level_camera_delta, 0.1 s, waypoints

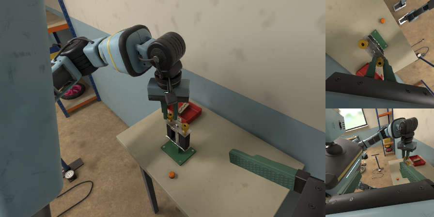R 45 216 90, -68 29 68, 71 0 71, 110. L -2 387 399, 0 100 0, -98 0 18, 20. Base. Camera 541, -5 67 74, 100 7 0

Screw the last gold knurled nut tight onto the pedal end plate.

R500500500 L500500500500555500480 B499500500
